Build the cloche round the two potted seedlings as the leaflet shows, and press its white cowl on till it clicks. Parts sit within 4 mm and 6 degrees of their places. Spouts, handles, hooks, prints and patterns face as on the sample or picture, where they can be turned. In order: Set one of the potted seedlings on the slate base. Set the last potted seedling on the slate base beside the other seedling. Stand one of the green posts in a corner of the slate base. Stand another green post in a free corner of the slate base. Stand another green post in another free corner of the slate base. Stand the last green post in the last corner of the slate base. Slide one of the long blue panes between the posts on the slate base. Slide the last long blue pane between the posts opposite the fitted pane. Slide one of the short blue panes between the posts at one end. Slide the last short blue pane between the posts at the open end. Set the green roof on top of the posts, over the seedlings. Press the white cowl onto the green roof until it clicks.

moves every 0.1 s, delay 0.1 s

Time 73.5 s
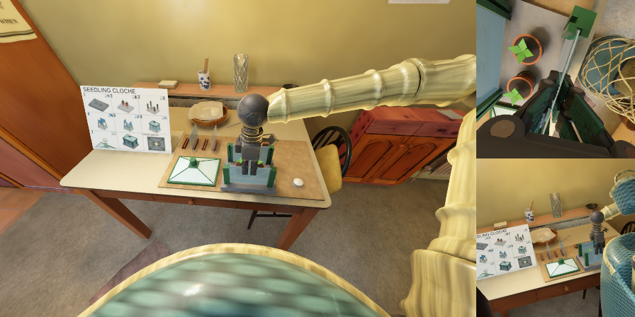C546 R506609342500600498491499400003e621525327

hold
R500500500500500500518
hold
hold
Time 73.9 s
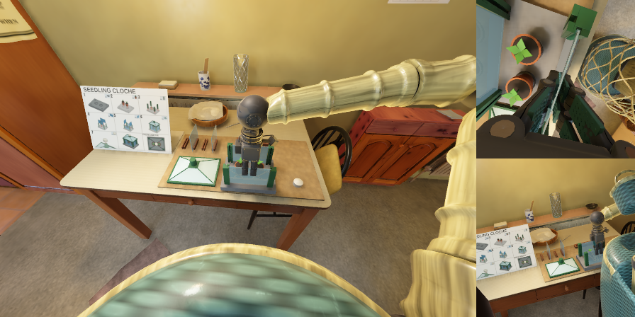C546 R506609342500600499491499400010e621525327

hold
hold
hold
R499493500
R499485501500500500504
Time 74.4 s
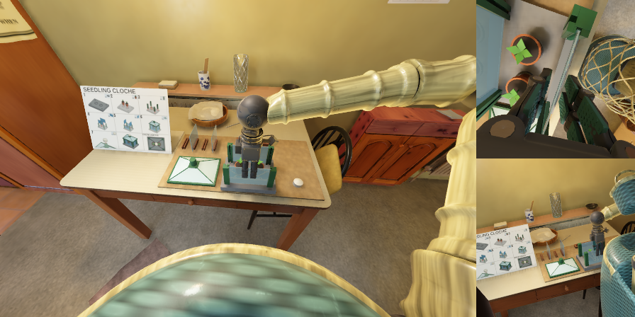C546 R506609342500600499491499400024e621525327

R498474503500498500500
R495468507500495500500e499490496
R489474516500488500500e491497505
R482484528500480500500
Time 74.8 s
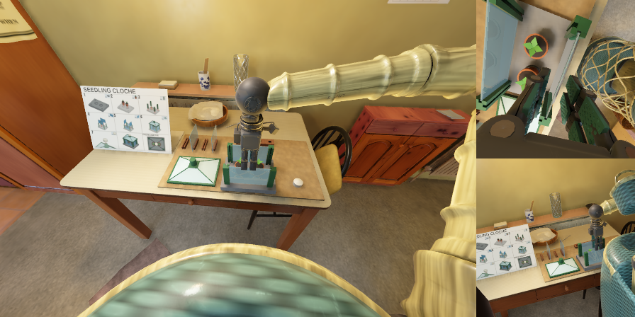C546 R504597344500600499497499400028e621521325

R476495538500474500500
R473502543500470500500
R471504546501468500500
R471504547501467500500
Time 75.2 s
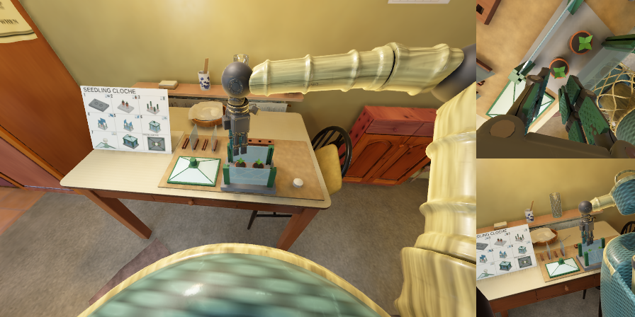C546 R494596361500600498536498407028e611525333

R471504546501468500500
R471504546501468500500e466519522
R471505546501468500500e465520521
R471505546501467500500
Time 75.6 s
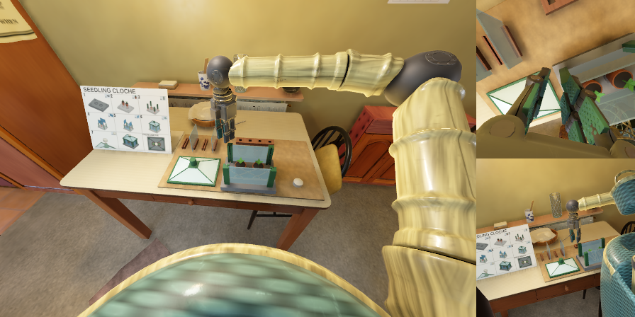C546 R482597381501600498575498434028e597532344

R471504546501468501500
R473504543501470501500
R478505536502475500500
R483506526502481500500
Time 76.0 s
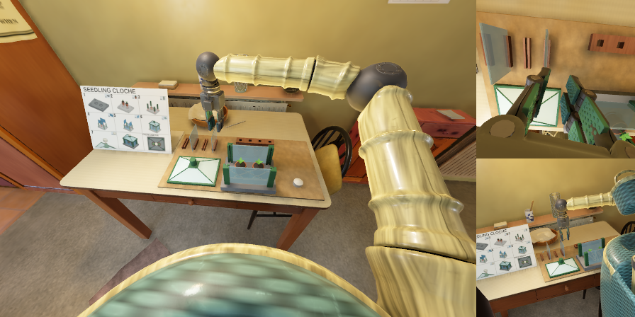C546 R470599400500600498597499475028e581539351

R490509514501489500500
R497512506
R500509502
hold
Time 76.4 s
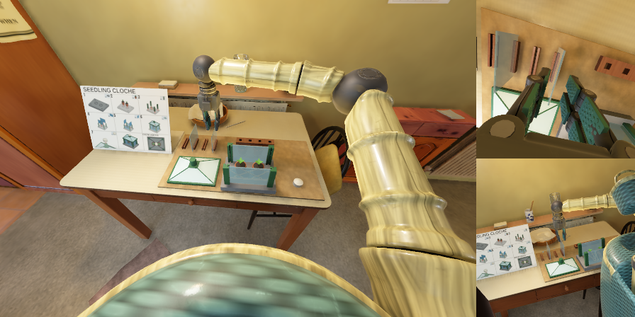C546 R467603406501600498599499488028e574543354

R499499499501500500500
hold
R500501500
R499506500500499500500
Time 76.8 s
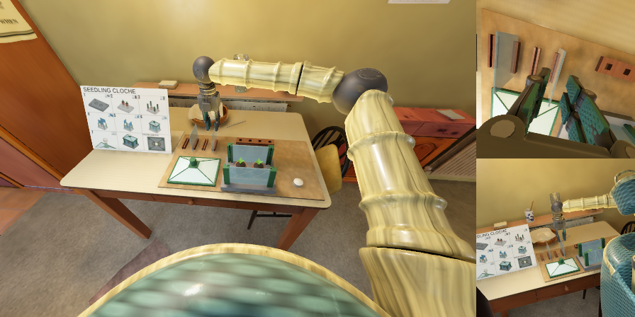C546 R467603405500600499599499488028e574543354

R497512500
R497519500500499501500
R499523500
R500521500
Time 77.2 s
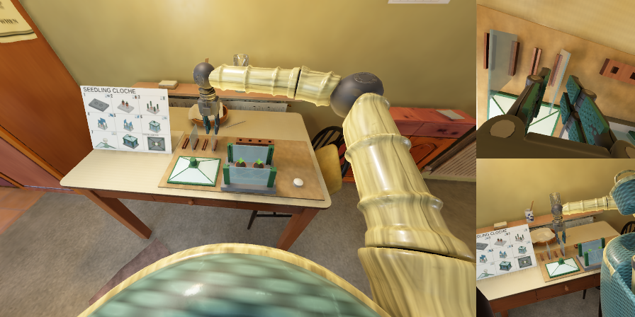C546 R466609406500600499599500489028e574546354

R500515500
R499508500
hold
hold
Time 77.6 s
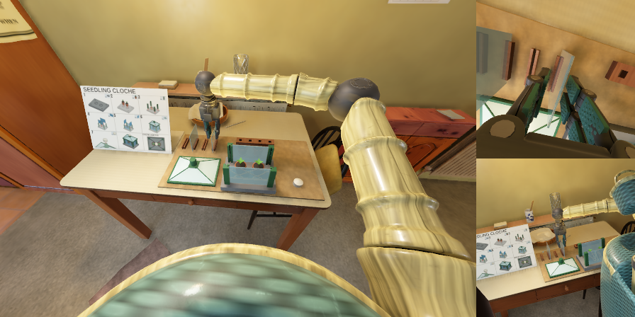C546 R466615406500600499599500489028e574549355

R500500499500500500472
hold
hold
hold
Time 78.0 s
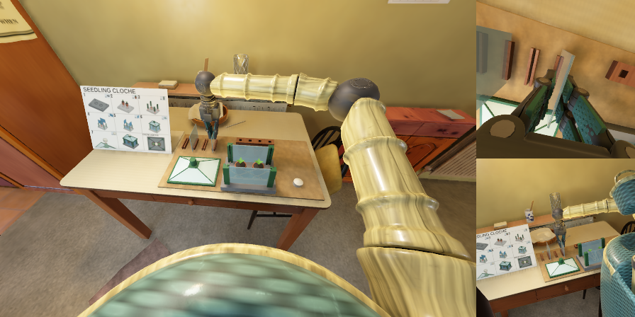C546 R466615405500600499599500489002e574549355

hold
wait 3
R500493500
R500484500
R500470500
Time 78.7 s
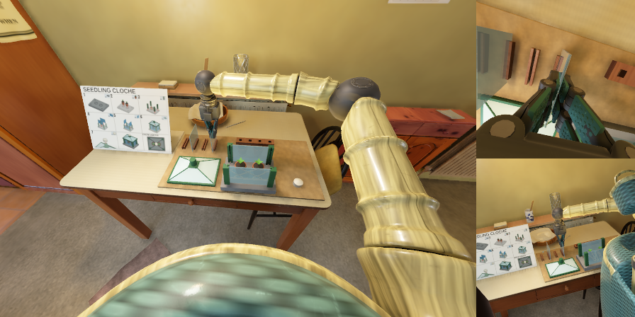C546 R466613405500600499599500489002e574549355

R500458499
R500450499e498478495
R501449498500500499500e497479495
R507453494e504478493
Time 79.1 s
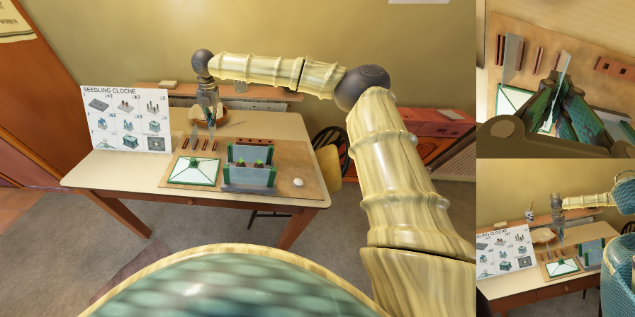C546 R466595405499600500599501489002e574541353

R515461487
R526473478
R536485472
R541494469
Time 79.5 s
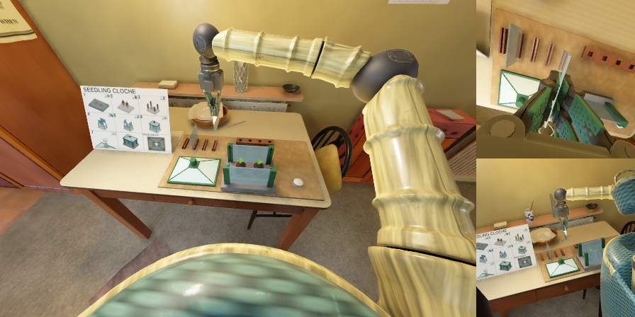C546 R474580398500600500599500490002e580532349

R542497467499499500500
R542498465
R542498465
R542499466
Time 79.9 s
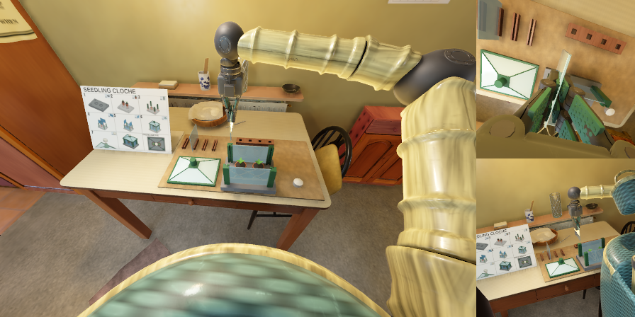C546 R492579384500600500600500490002e601531341

R542499466e544504476
R542499466e543506475
R543499466
R542498466
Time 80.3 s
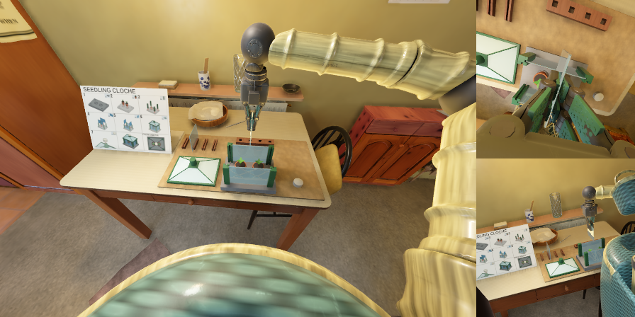C546 R510578369500600500600500490002e620532331

R539498468499499499500
R532500474
R523503481
R513508490
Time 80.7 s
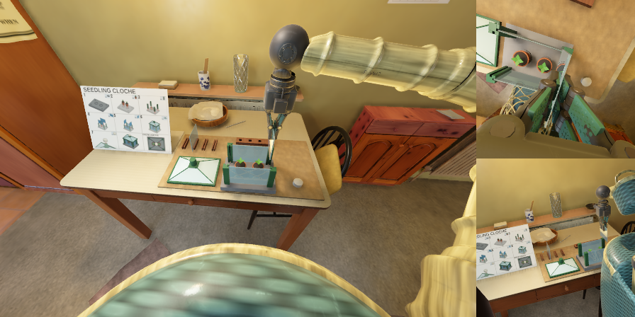C546 R525578357500600500600500491002e636533318

R505511496
R500508500
hold
hold
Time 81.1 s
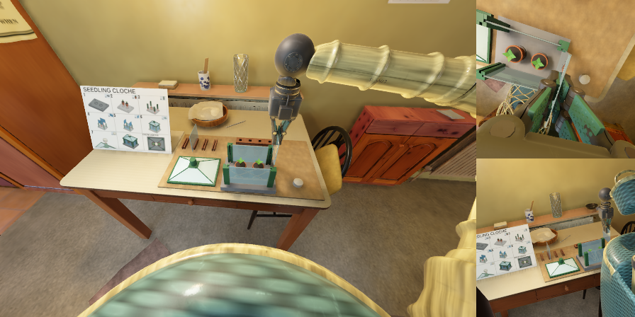C546 R528581355501600499600499491002e640535315

hold
R500503500
R500507499
R500508499
R500508500e501507502
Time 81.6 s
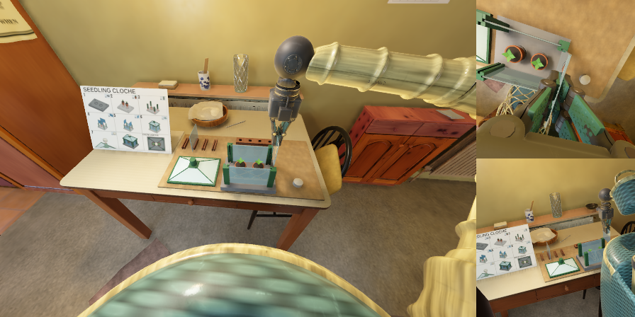C546 R528583355500600499600499491002e640535315

R499507500
R499506500
R500503500
hold
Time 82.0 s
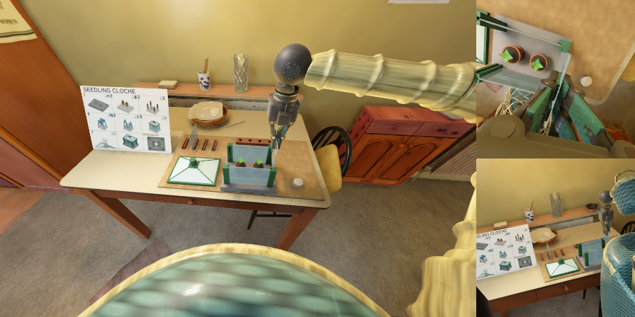C546 R528586355500600499600500491002e640537316

hold
hold
R499505499
R499512499
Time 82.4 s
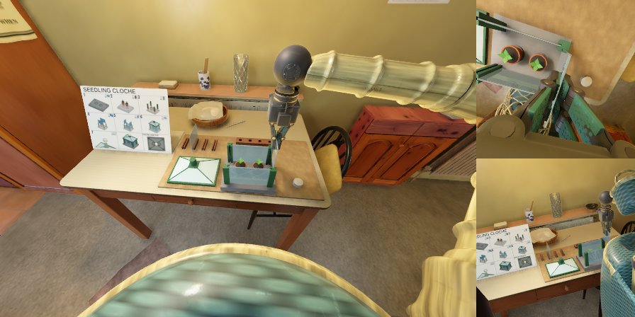C546 R528586355500600499600500491002e640538316

R500520500
R500526501
R499529500500501501500
R499529499
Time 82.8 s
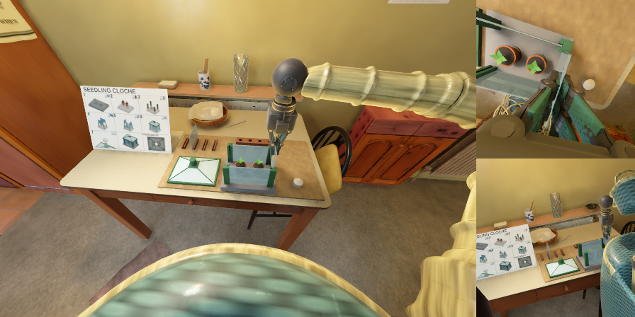C546 R528594355500600499600499491002e641541317

R499527499e502516503
R500524500e501515503
R500518500
R500511500
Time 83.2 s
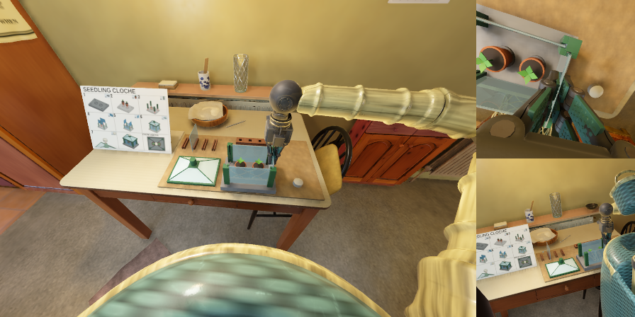C546 R528606354500600499600500491002e641547318

hold
R499501500
hold
hold
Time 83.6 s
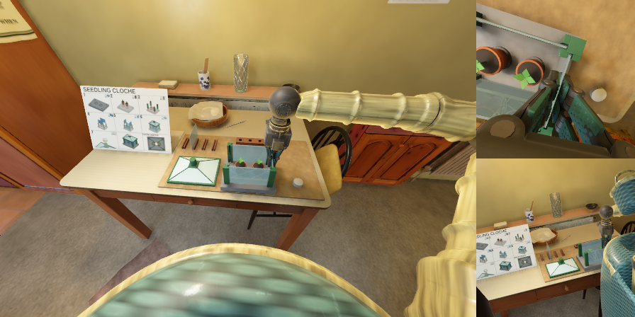C546 R528609354500600499600500490002e642548318

R500500500500500500518
hold
hold
hold
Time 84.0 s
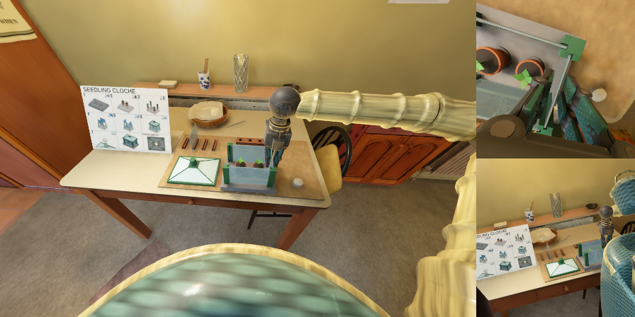C546 R528609354500600499600500491024e642548318

hold
hold
hold
R499494500
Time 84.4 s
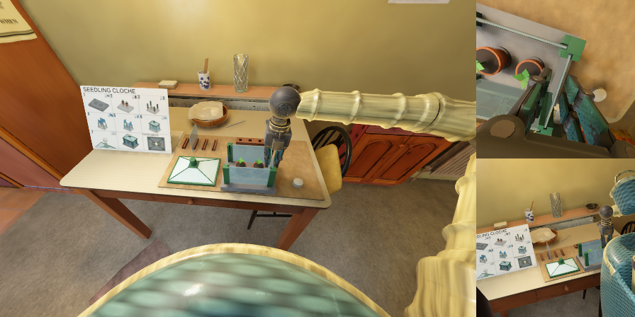C546 R528609354500600499600500491024e642548318

R499486500
R498475501
R494469503500500500504
R485473508e485486510
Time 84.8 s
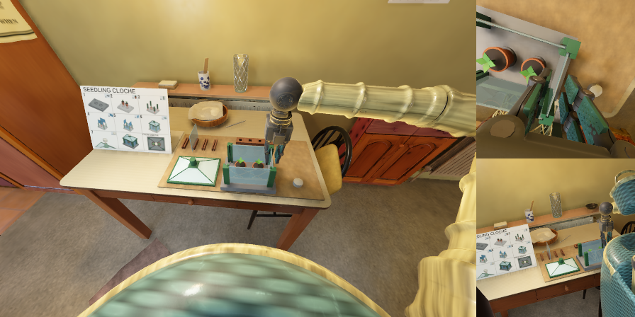C546 R527601355500600499600500490024e641545318

R475481514e476490519
R466492521e468492526
R459499525e461495531
R456503526e458497531
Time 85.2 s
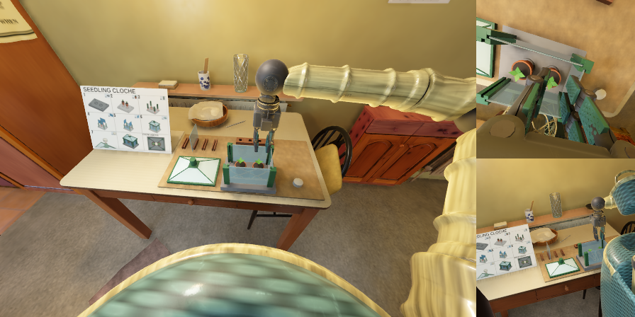C546 R516595362500600499600500491028e632540325

R456503526e457499529
R457503526501501500500e458499526
R456503526e457498524
R456503527e455500523
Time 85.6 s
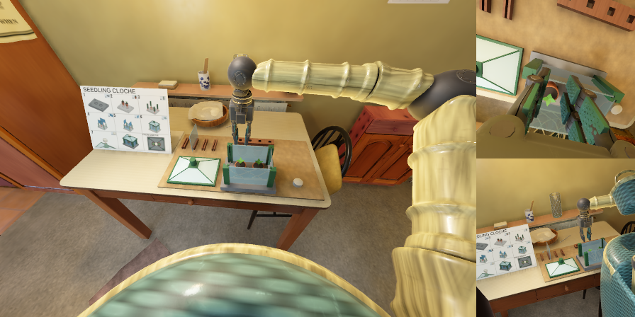C546 R497596374500600499599499490028e613539338

R456503527e456502521
R456503527
R456503527
R456502526
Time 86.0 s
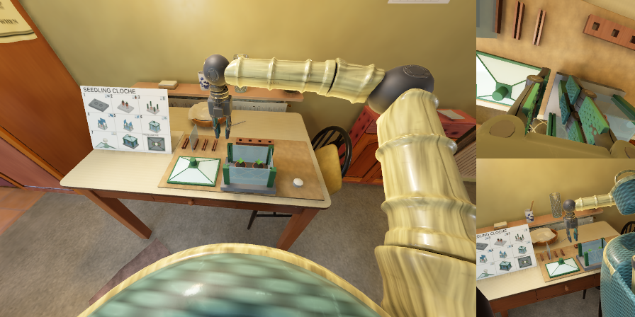C546 R478597386501600499599499490028e593540347

R456502526
R456503527
R456503527501501500500
R457503527
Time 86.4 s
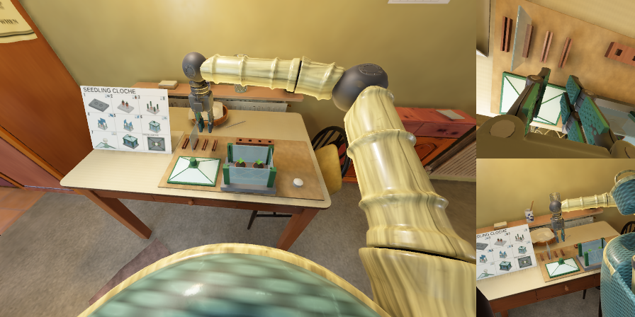C546 R459598397501600498599499490028e572540353

R460503525
R469504520
R478506514
R489509508
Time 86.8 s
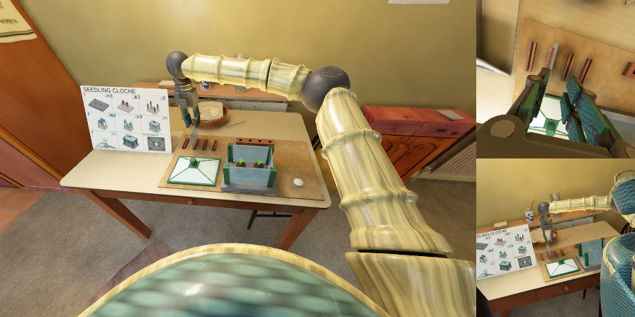C546 R443600407501600498599499489028e552542356

R496511503
R499507501
R500502500
hold
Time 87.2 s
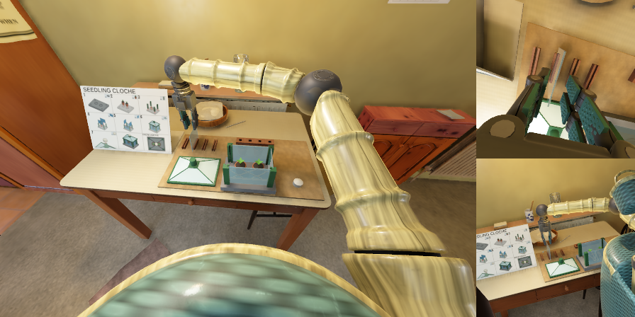C546 R441603408501600499599499489028e548545356

hold
R499506500
R497513500500500501500
R497520500
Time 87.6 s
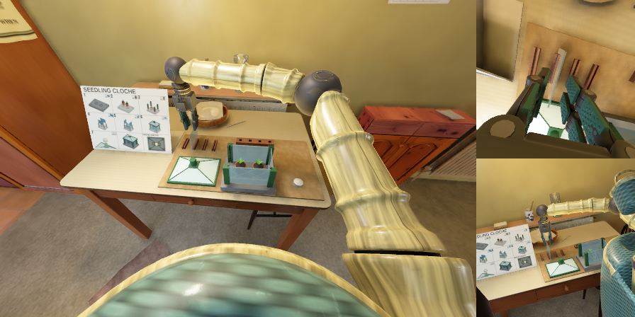C546 R441605408500600499599500489028e548545356

R499522500
R500520500
R500516500
R500509500
